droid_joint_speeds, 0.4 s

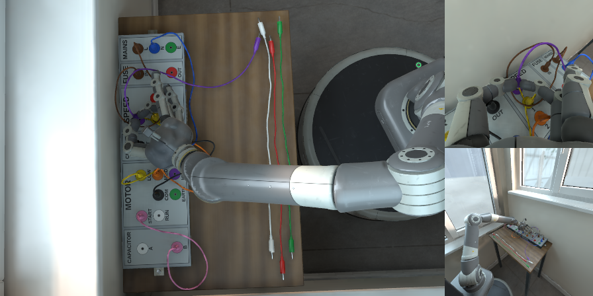R joints -30 38 -50 97 -54 36 172, 710 -281 85, 34 -78 -52, -90 -43 7, 4, tips 0 -15 159, 30 101 174, 0 12 161, -30 95 177. Torso joints 506. Base. Camera 614 12 1373, -4 -11 -99, -90 43 -1

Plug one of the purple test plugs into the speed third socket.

[-0.10, 0.09, -0.14, 0.00, 0.20, -0.06, -0.10, 1.00, 0.000, -0.006, 0.007, 0.000, 0.000, 0.000, 0.000, 0.009, 0.009, 0.000, 0.000, 0.000, 0.000, 0.000, 0.000, 0.000]
